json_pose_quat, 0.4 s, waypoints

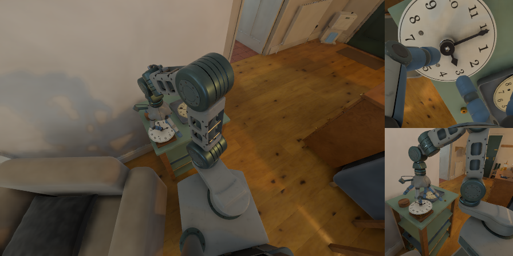R 451 231 126, 1 0 -100, 66 -75 0, 35, tips 0 -27 158, 123 0 138, 0 27 158, -123 0 139. Base. Camera 10 151 713, 55 -10 -83, -17 -98 0
{"arm": {"position": [0.451, 0.231, 0.126], "rotation": [0.001, 0.936, 0.351, 0.004], "gripper": 0.035, "thumb": [0.000, -0.027, 0.158], "index": [0.123, 0.000, 0.138], "middle": [0.000, 0.027, 0.158], "ring": [-0.123, 0.000, 0.139]}, "base": [0.000, 0.000, 0.000]}

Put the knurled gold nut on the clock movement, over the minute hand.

{"arm": {"gripper": 0.160, "thumb": [0.000, -0.093, 0.157], "index": [0.094, 0.000, 0.157], "middle": [0.000, 0.094, 0.157], "ring": [-0.093, 0.000, 0.157]}}
